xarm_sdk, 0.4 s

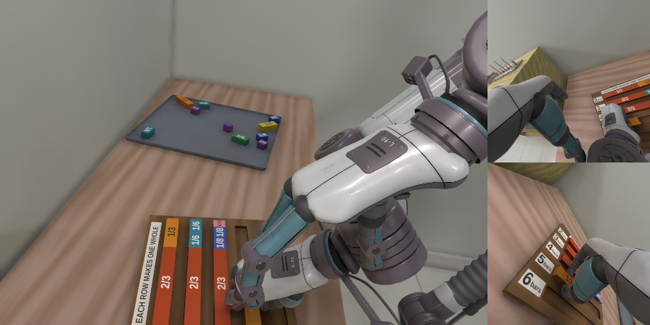R 662 103 39, 1 -38 -92, 100 -7 5, 10, tips 20 38 153, 23 82 155, 9 54 83. L 650 233 262, 0 0 -100, -98 -18 0, 119, tips 22 14 152, 30 -130 154, 6 -130 154. Base. Camera 799 489 543, -19 -84 -51, -98 15 13
right.set_servo_cartesian([661.6, 102.7, 38.5, 177.2, 22.5, 84.7])
right.set_gripper_position(71)
right.move_thumb(20.4, 37.8, 152.6)
right.move_index(23.1, 81.7, 154.9)
right.move_middle(9.0, 54.5, 83.1)
left.set_servo_cartesian([649.7, 233.0, 261.6, 179.9, -0.2, -79.8])
left.set_gripper_position(850)
left.move_thumb(21.6, 13.6, 151.9)
left.move_index(29.9, -129.6, 153.6)
left.move_middle(5.8, -130.2, 154.5)
base.move(0.0, 0.0, 0.0)

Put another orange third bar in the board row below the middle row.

right.set_servo_cartesian([661.8, 102.4, 40.9, 176.9, 22.4, 84.5])
right.set_gripper_position(116)
right.move_thumb(21.4, 32.9, 153.0)
right.move_index(22.6, 82.9, 154.9)
right.move_middle(8.9, 54.5, 83.7)
left.set_servo_cartesian([649.6, 233.2, 261.9, 179.9, -0.2, -79.8])
